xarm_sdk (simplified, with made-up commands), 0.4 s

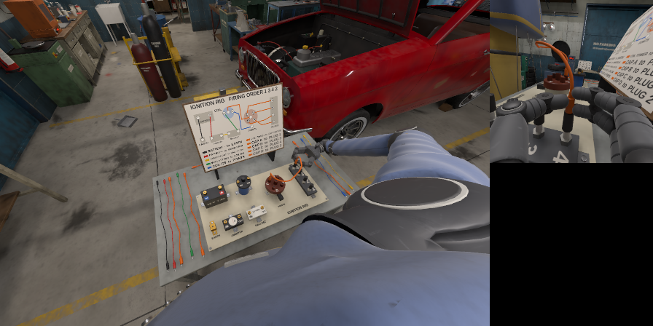R 552 -591 944, -11 99 2, 99 11 5, 4, tips 0 -16 159, 15 10 160, -15 13 160. Base. Camera 122 -44 1725, 56 -26 -79, -43 -90 -1
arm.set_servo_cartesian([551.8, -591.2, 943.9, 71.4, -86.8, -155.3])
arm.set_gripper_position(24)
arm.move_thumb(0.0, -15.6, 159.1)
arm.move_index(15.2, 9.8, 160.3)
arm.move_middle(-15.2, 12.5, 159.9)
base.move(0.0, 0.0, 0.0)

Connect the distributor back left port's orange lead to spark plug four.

arm.set_servo_cartesian([551.6, -587.4, 942.4, 69.4, -87.0, -140.8])
arm.set_gripper_position(0)
arm.move_thumb(0.0, 0.3, 148.4)
arm.move_index(15.2, -3.0, 152.4)
arm.move_middle(-15.2, -1.7, 152.1)
